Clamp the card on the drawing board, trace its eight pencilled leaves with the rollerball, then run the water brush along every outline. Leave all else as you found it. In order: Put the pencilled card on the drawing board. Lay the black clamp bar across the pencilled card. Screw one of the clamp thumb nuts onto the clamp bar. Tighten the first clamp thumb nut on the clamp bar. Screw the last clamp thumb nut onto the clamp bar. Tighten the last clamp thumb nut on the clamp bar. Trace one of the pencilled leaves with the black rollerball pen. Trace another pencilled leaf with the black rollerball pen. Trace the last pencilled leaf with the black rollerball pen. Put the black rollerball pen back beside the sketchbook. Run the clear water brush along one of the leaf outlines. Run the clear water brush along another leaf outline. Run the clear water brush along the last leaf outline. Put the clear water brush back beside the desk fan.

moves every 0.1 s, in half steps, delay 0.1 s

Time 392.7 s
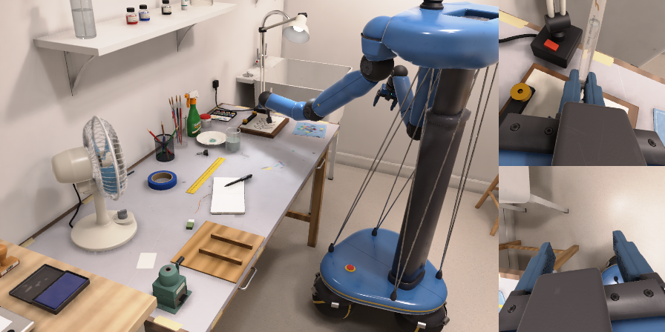C529 R677702784493590543597516482080e692693694 L530709786512552584599500487010e573665675

L494504486
L494504486
L496504484
L498504484
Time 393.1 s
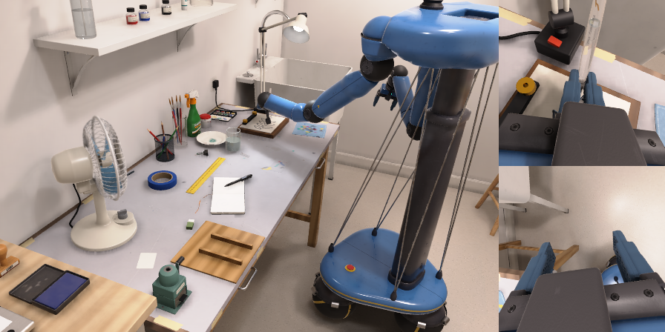C529 R677702784493590543597516482080e692693694 L529709783512552584599500486010e573667673

L500504484
L502504484
L504504486
L504504486
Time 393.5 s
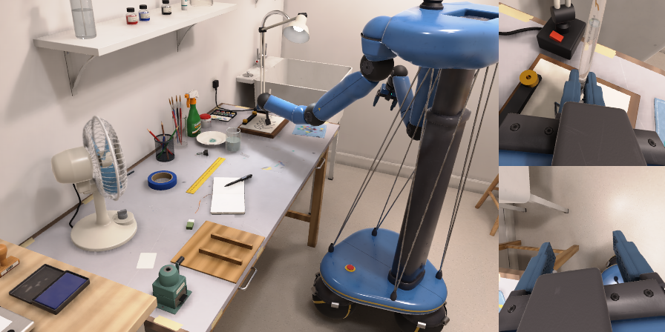C529 R677702784493590543597516482080e692693694 L528709780511552584599500487010e574669670

L504504486
L504502488
L504498492
L504494500
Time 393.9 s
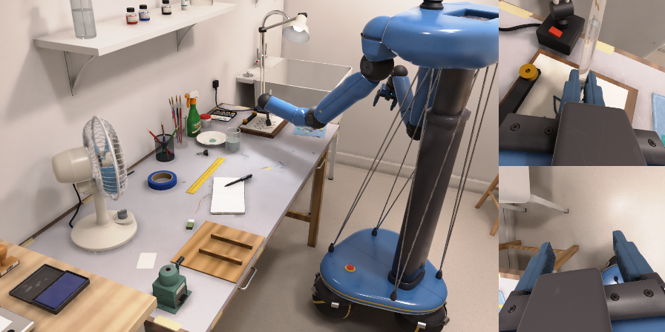C529 R677702784493590543597516482080e692693694 L529709778511553584599500487010e575671668

L509490522
L515490544
L520496553
L520502549
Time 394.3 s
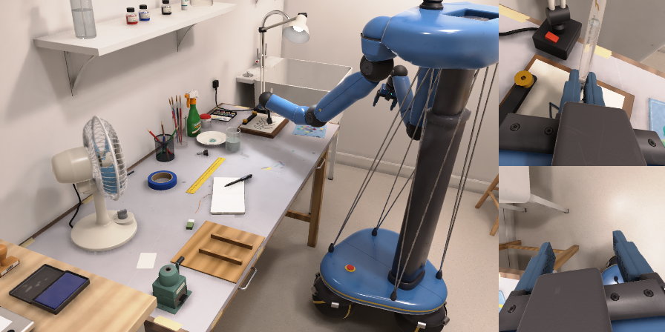C529 R677702784493590543597516482080e692693694 L531707782512553584599500486010e575669671

L511504530
L502504508
L500504498
L500504498
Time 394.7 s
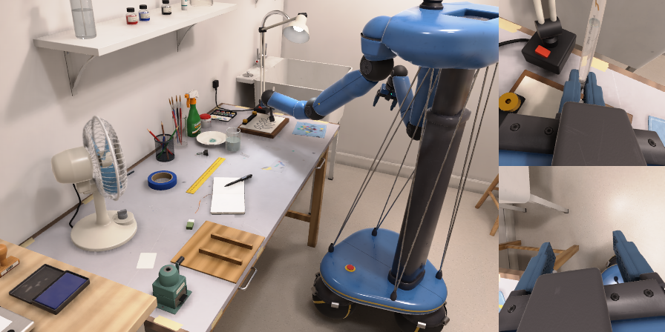C529 R677702785493590543597516482080e692693694 L533708789511553584599500487010e574665677

L502504494
L502502490
L502504488
L502504486
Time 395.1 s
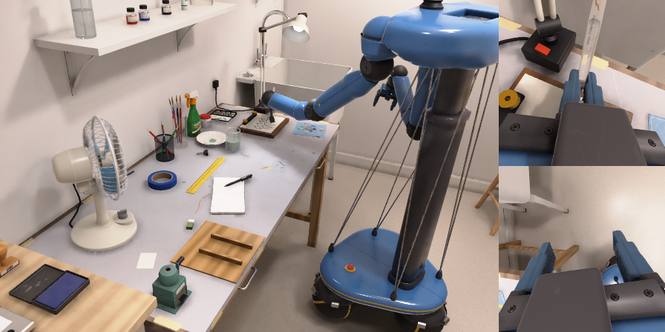C529 R677702784493590543597516482080e692693694 L534709788511553584599500487010e575666676

L502504484
L500504486
L500504486
L500504484
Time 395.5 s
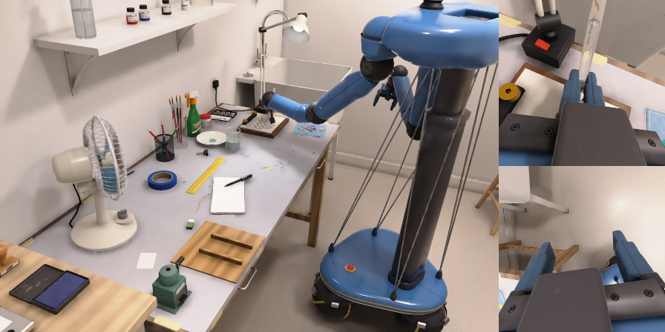C529 R677702784493590543597516482080e692693694 L534709786511552584599500487010e576668673

L498504484
L498504484
L496504484
L494504484
